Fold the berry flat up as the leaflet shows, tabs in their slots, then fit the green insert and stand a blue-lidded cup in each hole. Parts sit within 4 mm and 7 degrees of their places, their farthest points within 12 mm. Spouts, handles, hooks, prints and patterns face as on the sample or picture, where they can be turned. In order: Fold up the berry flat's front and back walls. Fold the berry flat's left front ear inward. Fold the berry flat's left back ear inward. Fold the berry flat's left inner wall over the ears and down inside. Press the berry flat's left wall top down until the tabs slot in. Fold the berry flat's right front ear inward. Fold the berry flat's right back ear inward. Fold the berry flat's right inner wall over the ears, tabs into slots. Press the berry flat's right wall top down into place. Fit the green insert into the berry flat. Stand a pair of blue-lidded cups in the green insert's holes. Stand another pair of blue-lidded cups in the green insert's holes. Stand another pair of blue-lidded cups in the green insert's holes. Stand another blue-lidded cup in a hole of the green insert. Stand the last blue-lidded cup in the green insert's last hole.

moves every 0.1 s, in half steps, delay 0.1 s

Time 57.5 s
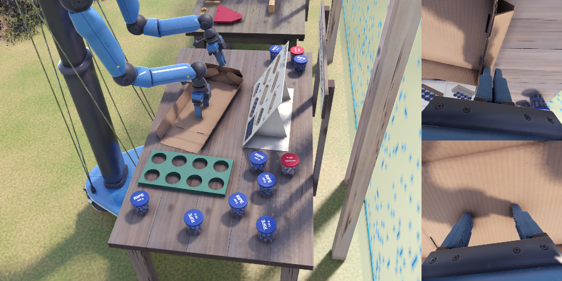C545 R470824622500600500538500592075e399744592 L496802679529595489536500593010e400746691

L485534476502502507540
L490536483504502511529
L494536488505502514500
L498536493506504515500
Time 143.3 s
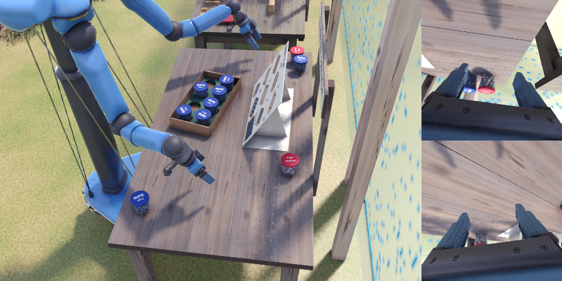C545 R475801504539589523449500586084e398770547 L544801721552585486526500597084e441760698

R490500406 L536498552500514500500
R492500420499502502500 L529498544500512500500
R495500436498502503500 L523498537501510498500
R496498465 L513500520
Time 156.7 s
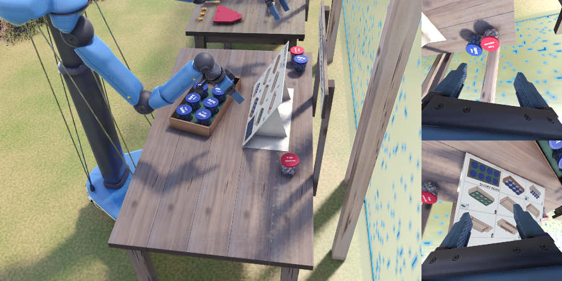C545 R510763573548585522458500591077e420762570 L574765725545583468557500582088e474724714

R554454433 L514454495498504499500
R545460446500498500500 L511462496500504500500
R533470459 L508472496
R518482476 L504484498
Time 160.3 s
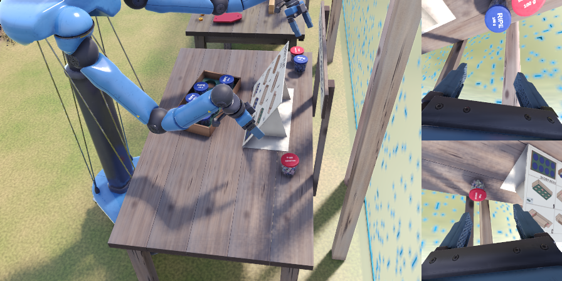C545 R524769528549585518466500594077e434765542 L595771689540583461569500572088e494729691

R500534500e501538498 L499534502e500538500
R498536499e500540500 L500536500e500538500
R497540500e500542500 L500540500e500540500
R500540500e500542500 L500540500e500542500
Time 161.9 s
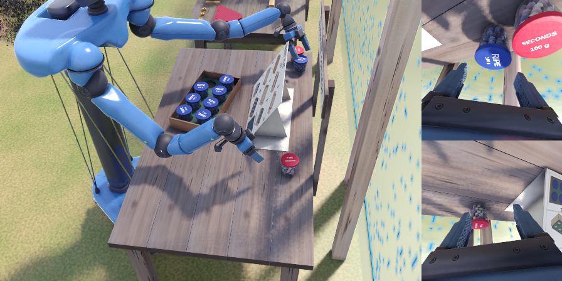C545 R524799528550585518466500594077e435797542 L595801689540583461569500572088e494761691

hold
hold
L500524497500500500495
L499546494
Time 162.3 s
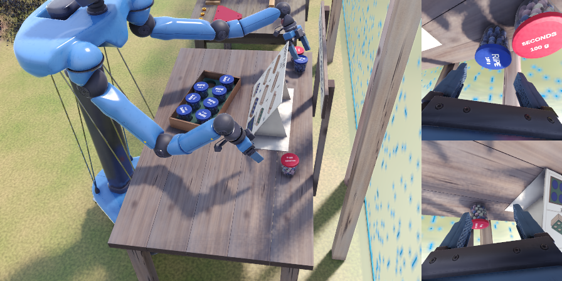C545 R524799528549585518466500594077e435797542 L595801689540583461569500572088e494761691

L499552494
L501544498
L500526500
hold
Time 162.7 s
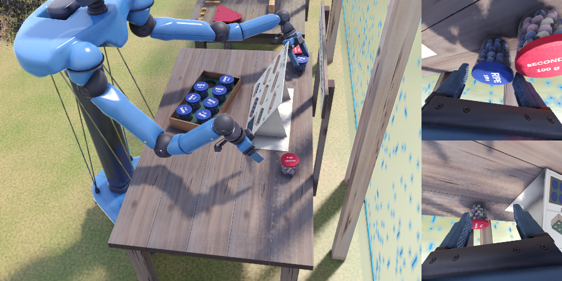C545 R524799528549585518466500594077e435797542 L595811688540583461569500572083e494763690

hold
L498500499500500500478
hold
L500500500
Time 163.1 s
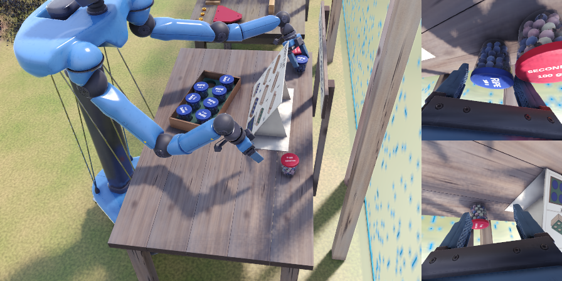C545 R524799528550585518466500594077e435797542 L595812688540583461569500572083e494763690

hold
hold
hold
L500496500
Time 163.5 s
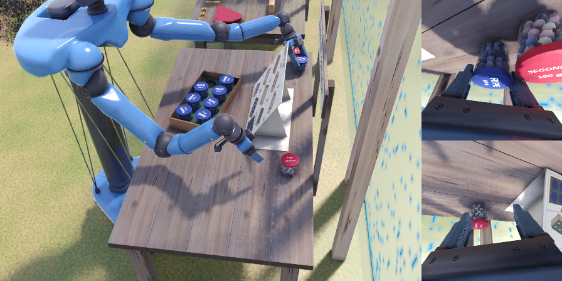C545 R524799528549585518466500594077e435797542 L595812688540583461569500572066e494763690

L498480499
L500460497
L498452496
L498456496
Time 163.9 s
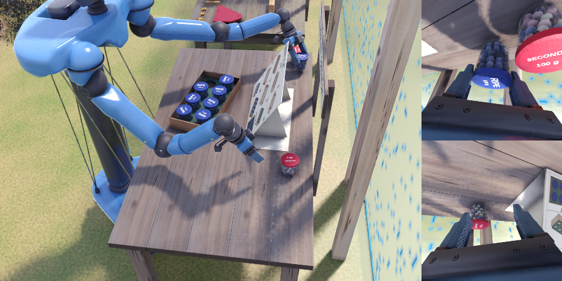C545 R524799528549585518466500594077e435797542 L595807688540583461569500572065e494763690

L498474499
hold
hold
L500498500
R500494500 L500492500
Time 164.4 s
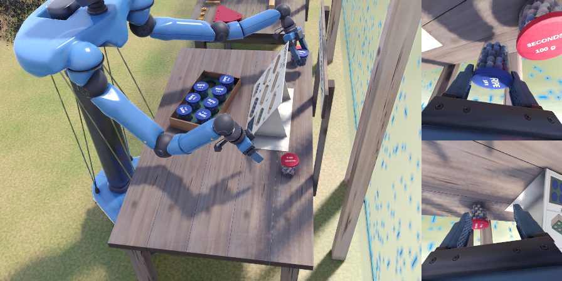C545 R524799528549585518466500594077e435797542 L595803688540583461569500572065e494762690

R500484500e500486500 L498482499e500488500
R497472500e499472502 L498472499e498474499
R497462500e499462502 L499462502e500464500
R497456500e501458498 L499454502e500460500
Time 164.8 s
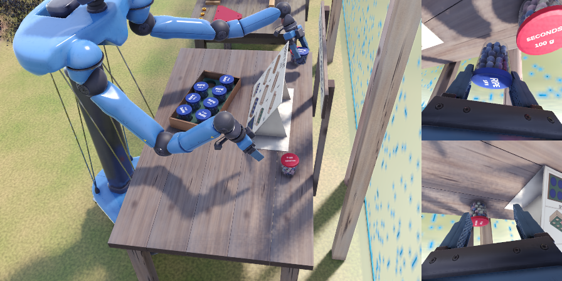C545 R524796528549585518466500594077e435793542 L595799687540583461569500572065e494759690

R500450500e504456498 L499448502e500460500
R500454500e503458500 L500454500e500462500
R500460500e500462500 L500460500e500462500
R500464500e499462502 L498462499e500464500
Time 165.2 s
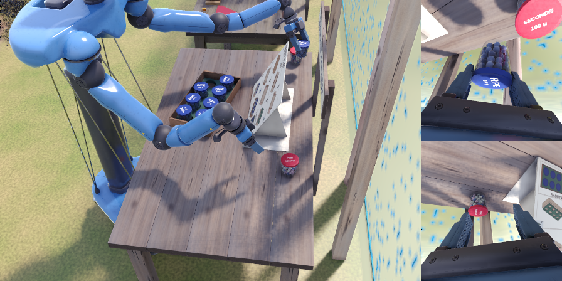C545 R524786528549585518466500594077e435784542 L595789688540583461569500573065e494750690

R500462500e499462502 L498460499e498462499
R497460500e500460500 L500458500e500462500
R497460500e500462500 L500460500e500462500
R500462500e500462500 L499462502e500464500
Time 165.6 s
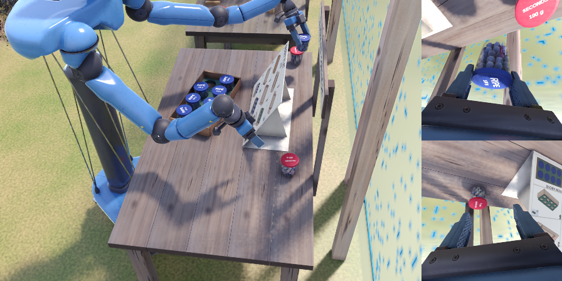C545 R524777528549585518466500594077e435776542 L595780687540583461569500572065e494741690

R500464500e500462500 L499464502e500466500
R500466500e499464502 L500464500e500466500
R498466499e497464500 L498464499e498466499
R498460499e500460500 L498458499e500462500
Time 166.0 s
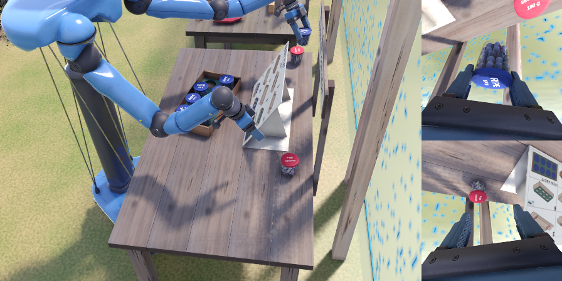C545 R524769528549585518466500594077e435767542 L595772688540583461569500572065e494733690

R498458499e500460500 L500458500e500460500
R499460502e500462500 L499460502e500462500
R499464502e499462502 L499462502e500464500
R500462500e500462500 L500460500e500464500
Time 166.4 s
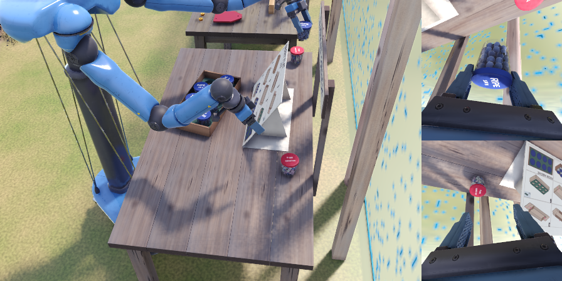C545 R524760528550585518466500594077e435759542 L595763688540583461569500572065e494725690

R500464500e500464500 L498462499e500466500
R498464499e500464500 L498464499e498466499
R498466499e497464500 L500466500e498464499
R498474499e493468502 L500474500e498466499
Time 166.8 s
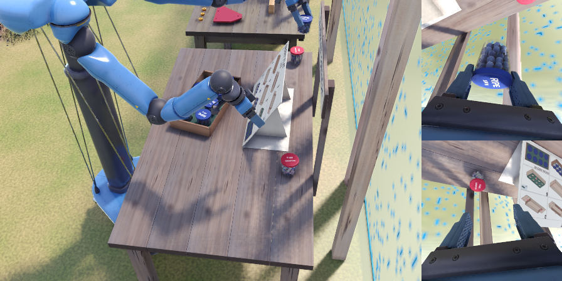C545 R524753528549585518466500594077e435751542 L595756687540583461569500572065e494717690

R499488502e496482502 L499486502e498480499
R499496502
hold
hold
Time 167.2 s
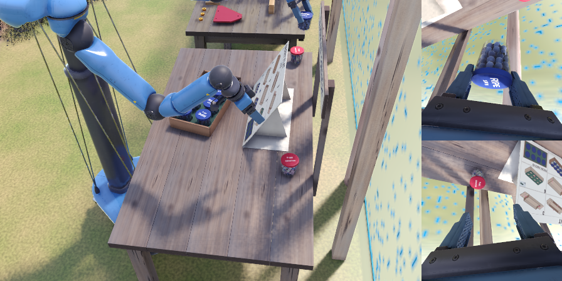C545 R523749528549585518466500594077e435747542 L594752688540583461569500572065e494712690

hold
L498496499
L487500498500496500500
L469508495500490500500
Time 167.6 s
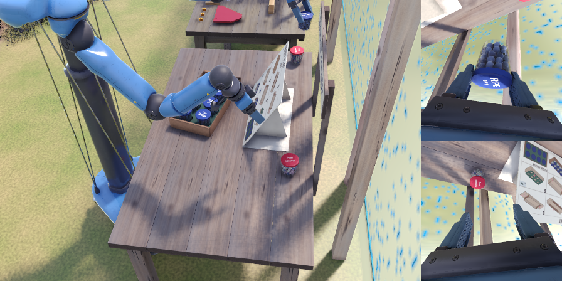C545 R524749528549585518466500594077e435747542 L595752688540583461569500572065e494712690

L454516491500484500500
L438522489500478500500
L427524488500476500500
L418528486500472500500
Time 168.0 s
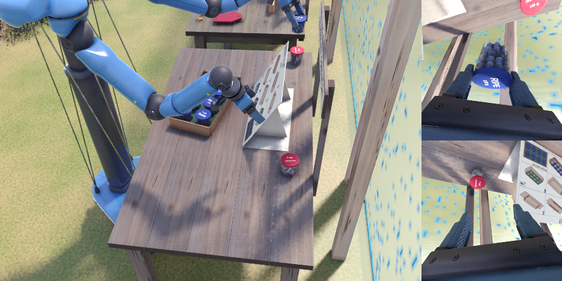C545 R524749528549585518466500594077e435747542 L585756686545583467560500580065e485732687

L409530485500468500500
L402534485500468500500
L402534485499468502500
L404534486499466502500
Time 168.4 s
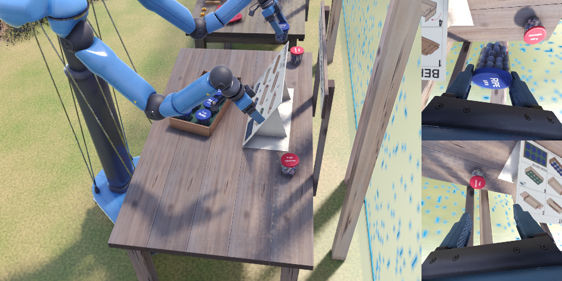C545 R524749528549585518466500594077e435747542 L566762682552583478539499592065e467753680

L404534486500466500500
L404536486500466500500
L404536486499466502500
L404534486499466502500
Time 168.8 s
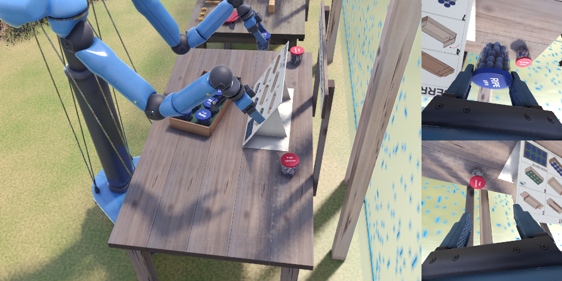C545 R524749528549585518466500594077e435747542 L544770678556583492514500599065e446767673

L402534485500466500500
L402536485500468500500
L402536485500468500500
L402534485500466500500
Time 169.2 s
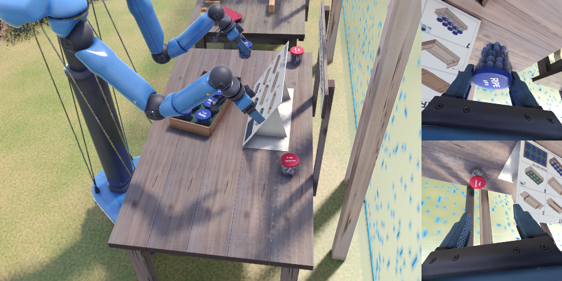C545 R524749528549585518466500594077e435747542 L523778675556583506489500599065e423773669

L402534485500466500500
L401534486499466502500
L402534487499468502500
L406542485499470502500
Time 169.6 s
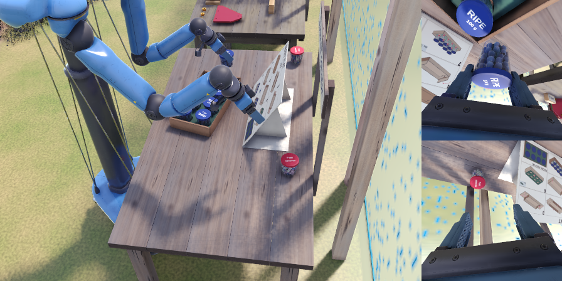C545 R524749528549585518466500594077e435747542 L501785671552583521463500593065e400774670

L412552487500470500500
L434556491500478500500
L465556494499488502500
L487540498499494502500
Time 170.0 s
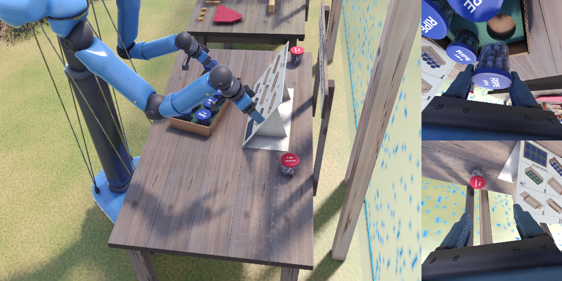C545 R523749528550585518466500594077e435747542 L482796668547582531445500583065e384770679

hold
hold
hold
hold
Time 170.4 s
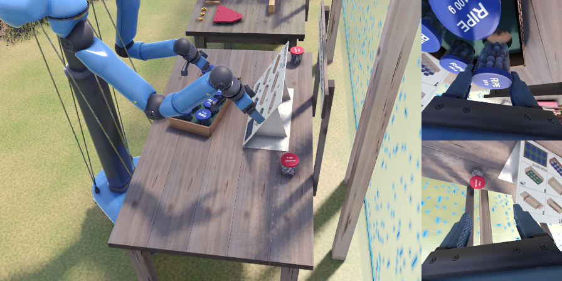C545 R524749528549585518466500594077e435747542 L481802667546583532442500582065e382769681

hold
L499522502
L499542502
L499546502
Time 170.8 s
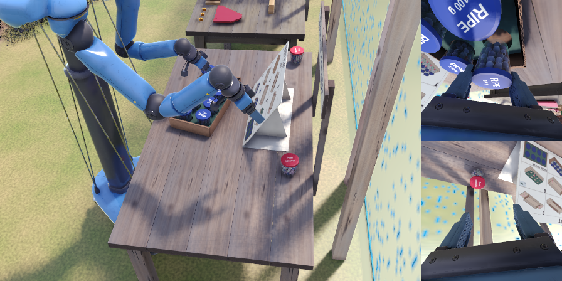C545 R524749528550585518466500594077e435747542 L481803667546583532442500582065e382769681

L499540502500500500512
L499522502
hold
L500500500
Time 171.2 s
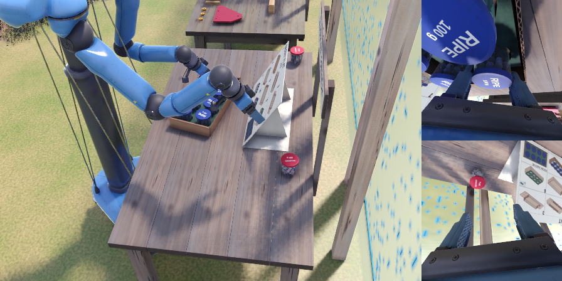C545 R524749528549585518466500594077e435747542 L481812668546583532442500582065e381768681

hold
hold
L500496500
L500472500
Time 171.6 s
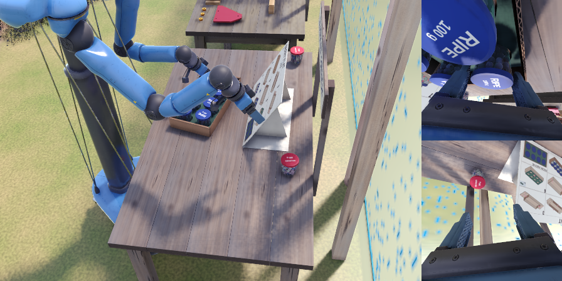C545 R524749528550585518466500594077e435747542 L481812668546583532442500582077e381768681

L498446499500500500506
L498422499
L500408500500500500507
L502418501
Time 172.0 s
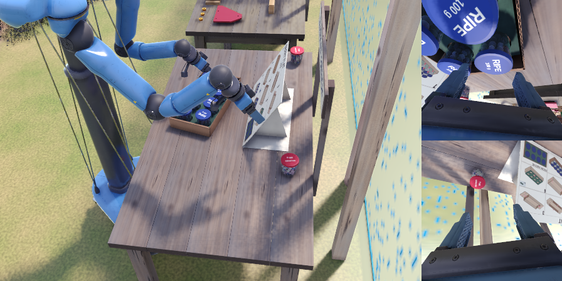C545 R524749528550585518466500594077e435747542 L480801668546583532442500582083e382769681

L500440500
L500468500
L499490502
hold
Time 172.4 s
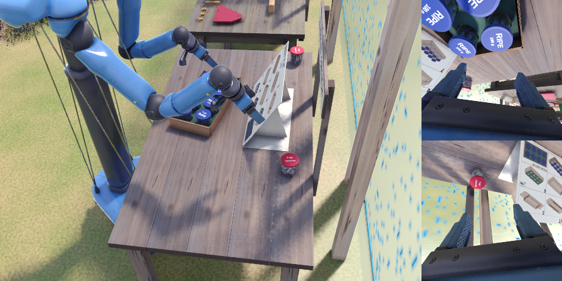C545 R524749528549585518466500594077e435747542 L480787668546583532442500582090e387770679

hold
R492506524 L522494517500504500500
R486514549500500497500 L542490534502506501500
R486518559 L549488539500506503500
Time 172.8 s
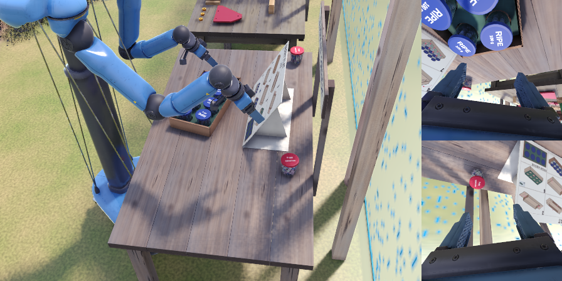C545 R523749530550585518466500594077e434748543 L482787669546583531443500582090e387771677

R486516559498500499500 L549488539500506503500
R484516558498500499500 L547488540502506501500
R483518560500500497500 L547486540502508501500
R482520564 L549486541500508503500
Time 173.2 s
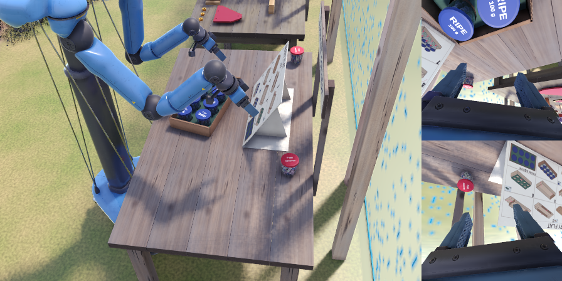C545 R519753543551584517466502594077e429754551 L493784678546584530447499585090e396773670

R480522570500500497500 L554486548500508503500
R476526582 L561484555500510503500
R474530593500500497500 L566484562500512503500
R471532596 L566484566502514501500
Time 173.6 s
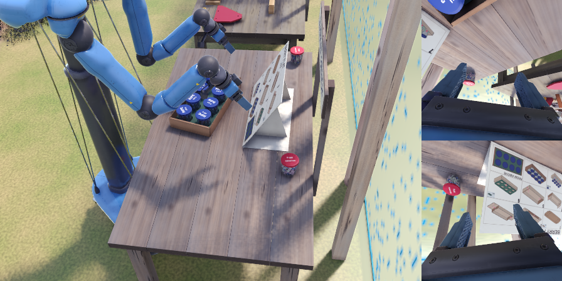C545 R514759559553583517466503594077e422760559 L505781689546585526454497589090e411774668

R469534596500500497503 L562484568502514501500
R469534596 L554486568500514503500
R467534595498498499500 L550488567500514503500
R466536592 L542490568502516501500
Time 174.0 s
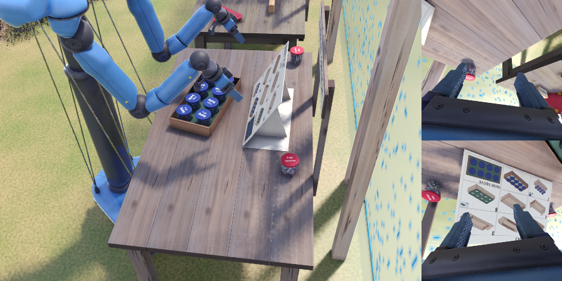C545 R507766580555582516466504594077e411766568 L518778704547586522464496593090e428773673

R465540591501500498500 L529494569500518500500
R462542589 L514498568500520500500
R457544585 L499502569500520497500
R454548578500500503500 L476510569500522497500
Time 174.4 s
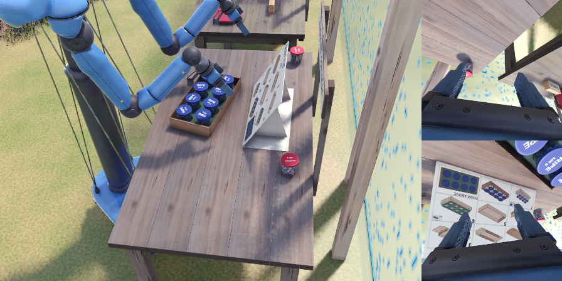C545 R499775601555582516466505594080e401770574 L525777720548586515477496597090e437770681

R453552570502500504500 L451518566498526496500
R459546549502498504500 L428524554498524496500
R463542530504498505500 L411528539498520496500
R468544513502500507500 L405528527496518495500
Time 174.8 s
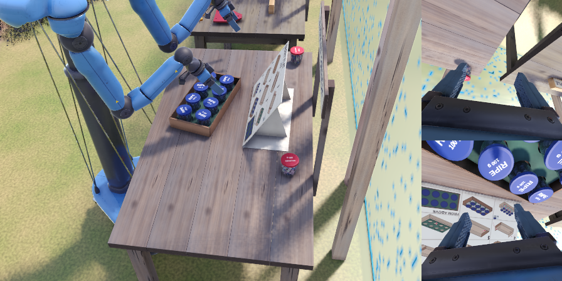C545 R489786615553583516466503594080e392772575 L515781734553585504495498600090e431770686

R472548507501500506500 L409528519496516495500
R482554504502500504500 L435520514498512496500
R492554501 L464512508
R497534500 L488506503500502500500
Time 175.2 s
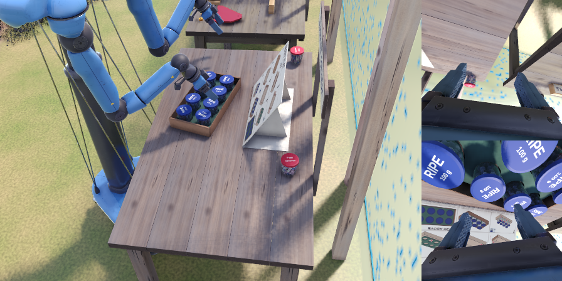C545 R483797618550585518466501594080e386773573 L496786738556583496508500600090e421772683

hold
L500500500
hold
R498498499
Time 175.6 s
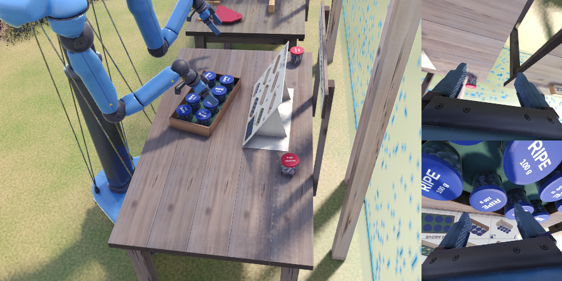C545 R483801618550585518466500594080e385774572 L495787739556583495509500600090e420773682

L500498500
hold
hold
hold
R500522500
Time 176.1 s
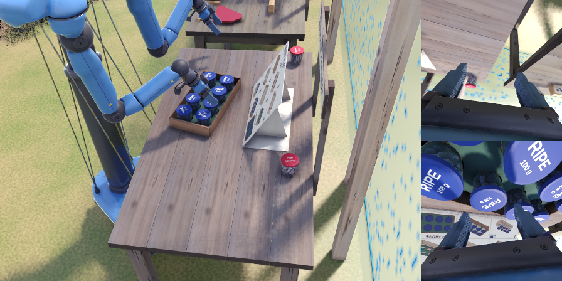C545 R482801618550585518466500594080e385774572 L494787739556583495509500600090e420773682

R501544498
R500548497
R498540499
R500524500
